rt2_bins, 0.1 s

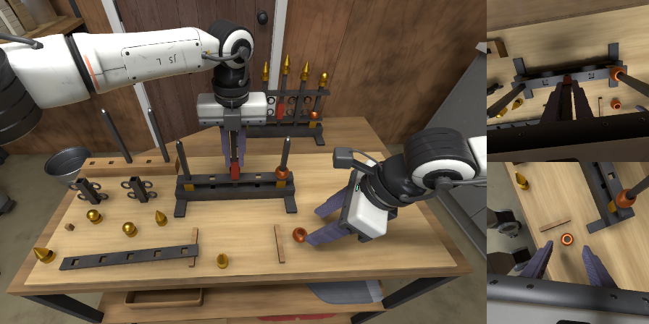R 379 -175 92, 18 29 -94, 86 -51 1, 62. L 528 -3 147, 0 0 -100, -1 -100 0, 19. Base. Head -3 46. Camera 151 -4 530, 69 -4 -72, -5 -100 0

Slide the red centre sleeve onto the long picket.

0 129 132 118 128 129 127 132 128 128 128 128 128 128 254 128 128 128 128 128
